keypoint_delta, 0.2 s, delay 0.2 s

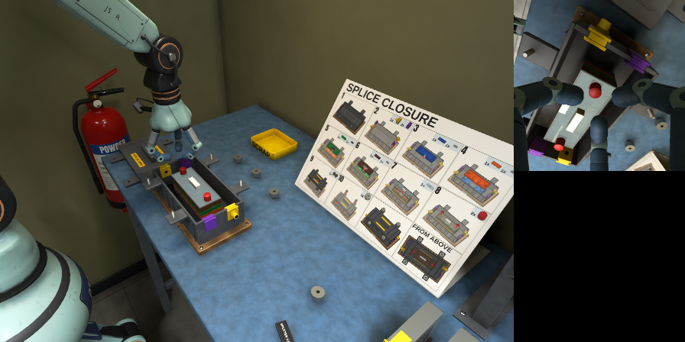R -204 457 678, -1 100 0, 81 0 59, 30, tips 0 -25 133, 19 11 133, -19 11 132. Base. Camera 581, -1 60 80, 100 2 0

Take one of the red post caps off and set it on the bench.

R507500491505500502498500497t500504500i500500500m499500500 B500500500
